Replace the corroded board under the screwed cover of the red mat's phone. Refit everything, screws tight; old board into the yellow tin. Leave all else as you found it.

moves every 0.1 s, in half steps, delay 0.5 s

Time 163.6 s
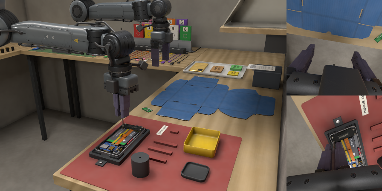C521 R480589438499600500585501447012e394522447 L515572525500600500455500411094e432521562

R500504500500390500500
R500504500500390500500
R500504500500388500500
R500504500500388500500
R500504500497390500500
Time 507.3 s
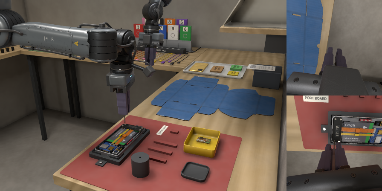C521 R481588441500600500477500403012e402522438 L503576529492599485410500544010e512470605

R503502500
R501504499
R501506499
R500504500
hold
R500500500499500499500
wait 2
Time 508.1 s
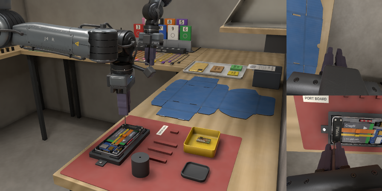C521 R481589441500600500477500403012e402522437 L503576529492599485410500544010e512470605

R501502499500526500500
R500502500500554500500
R500502500500580500500
R500502500500600500500
R500502500500610500500
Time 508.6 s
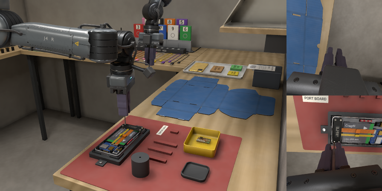C521 R481589441500600500477500403012e402522435 L503576529492599485410500544010e512470605

R500502500500610500500
R500502500500610500500
R501502501500610500500
R501502501501610499500
R501502501500610497500
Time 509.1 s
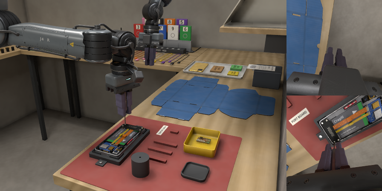C521 R481589441500600500428500431012e398523440 L503576529492599485410500544010e512470605

R501502501499610499500
R501502501500610500500
R500502500501610499500
R500502500501610499500
R501502501501610499500
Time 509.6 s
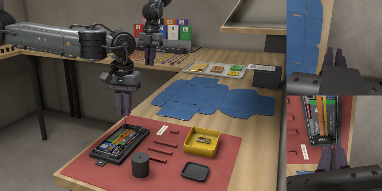C521 R481589441500600500404500528012e393523444 L503576529492599485410500544010e512470605

R501502501500610500500
R501502501500610500500
R500502500500610500500
R500502500499610499500
R500502500499610499500e523500517
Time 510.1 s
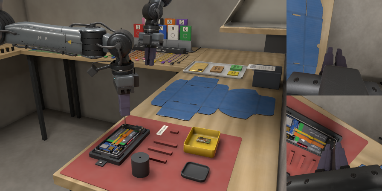C521 R481589441500600500487500599012e392523445 L503576529492599485410500544010e512470605

R501502499501610499500
R501502501501610499500
R501502501499610499500
R501502501499610499500
R500502500500610500500e526498525
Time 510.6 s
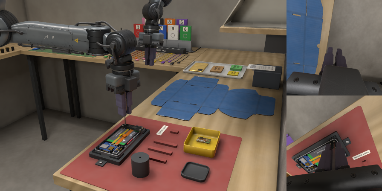C521 R481589441500600499579501561012e394523447 L503576529492599485410500544010e512470605

R500502500500610500500e513498516
R500502500500608500500e501500510
R500502500499608499500e499500507
R500502500499610499500e500500506
R500502500500606500500e499500504
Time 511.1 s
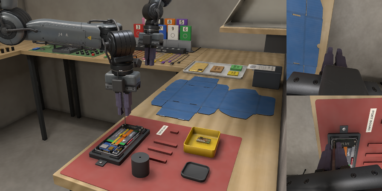C521 R481589441500600500592500461012e402522452 L503576529492599485410500544010e512470605

R500502500500588500500e497500503
R500502500500566500500e496502501
R500502500500536500500
hold
hold
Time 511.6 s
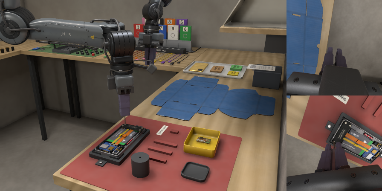C521 R481589441500600500512500401012e404522454 L503576529492599485410500544010e512470605

R500498500499492499500
R500494500499482499500
R500494500500464500500
R501496499500444500500
R501498499500422500500
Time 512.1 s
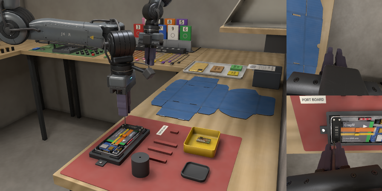C521 R481589441500600500471500404012e404522454 L503576529492599485410500544010e512470605

R500498500501402501500
R500500500501394501500
R499500501501394499500
R500500500501394499500
R500500500500394500500
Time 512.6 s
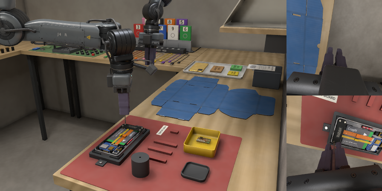C521 R481588440500600499506499400012e401522450 L503576529492599485410500544010e512470605

R501498501500394500500
R500500500500392500500
R500500500500392500500
R500500500501394501500
R500500500501394501500
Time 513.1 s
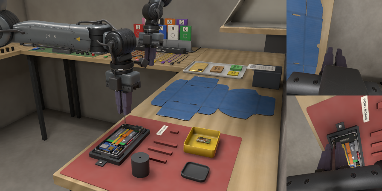C521 R481588441500600500588500453012e395523447 L503576529492598485410500544010e512470605

R501500501500392500500
R501500501500394500500
R500500500501394501500
R500500500501394501500
R499500501500394500500
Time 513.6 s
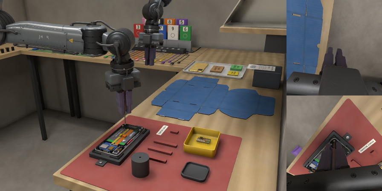C521 R481588441500600500585500552012e392523445 L503576529492599485410500544010e512470605

R500500500500392500500
R500500500501392501500
R500498500501394501500
R500500500500394500500e524500484
R500500500500392500500
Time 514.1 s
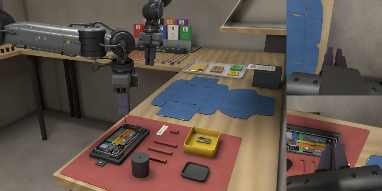C521 R481588441500600500499500600012e392523445 L503576529492599485410500544010e512470605

R500500500501392501500
R500500503501394501500
R500500500500394500500e520498480
R500500497500394500500e507500490
R497500500501394501500e501502501
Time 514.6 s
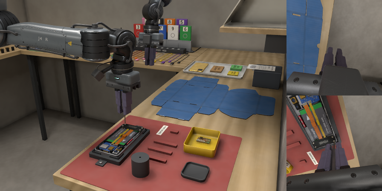C521 R481588441500600499413501549012e396523442 L503576529492599485410500544010e512470605

R499500501500392500500e499500501
R501500499500396500500e499500499
R500500500500414500500e499500499
R500500500500436500500e500500497
R500500500500464500500
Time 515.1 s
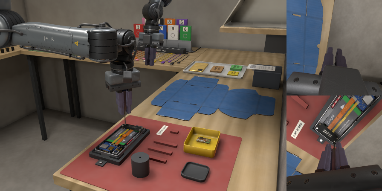C521 R481588441500600500413500450012e402522438 L503576529492598485410500544010e512470605

R500500500500488500500
hold
hold
hold
hold
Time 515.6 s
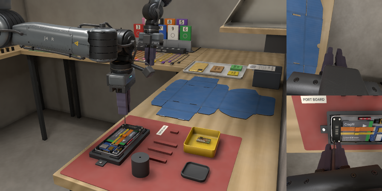C521 R481588441500600500475500403012e402522438 L503576529492599485410500544010e512470605

hold
R501500499
R501502499
R501504499
R500506500
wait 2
R500504500
R500502500
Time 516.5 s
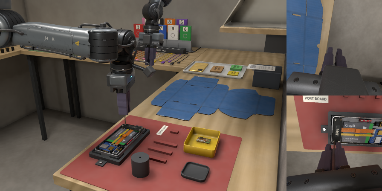C521 R481589441500600500477500403012e402522437 L503576529492599485410500544010e512470605

hold
hold
hold
R500504500
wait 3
R500502500
hold
R499502501
R500502500
hold
hold
R501502501
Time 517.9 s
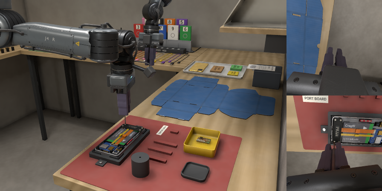C521 R481589441500600500477500403012e403522437 L503576529492599485410500544010e512470605

hold
R500502503
hold
R500504500
hold
hold
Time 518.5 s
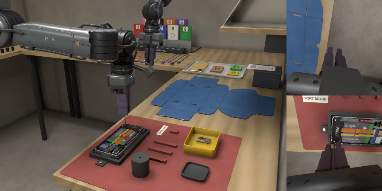C521 R481589441500600500477500403012e403522437 L503576529492599485410500544010e512470605

hold
hold
R501498499
hold
hold
